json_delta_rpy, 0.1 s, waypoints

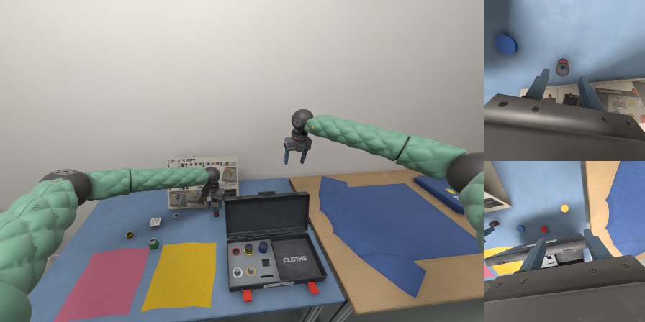R 880 -232 354, 0 0 -100, 12 -99 0, 69. L 835 167 86, 0 0 -100, 25 97 0, 54. Base. Camera 157 2 836, 83 2 -56, 2 -100 0

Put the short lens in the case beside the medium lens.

{"right": {"position": {"x": 0.6, "y": -0.7, "z": -0.6}, "rotation": {"roll": -0.1, "pitch": -0.1, "yaw": -0.1}}, "left": {"position": {"x": -1.6, "y": -2.6, "z": -20.6}, "rotation": {"roll": 0.0, "pitch": -0.2, "yaw": 0.0}, "grip": 0.43}, "base": {"forward": 0.2, "left": 0.0, "turn_left": 0.0}}
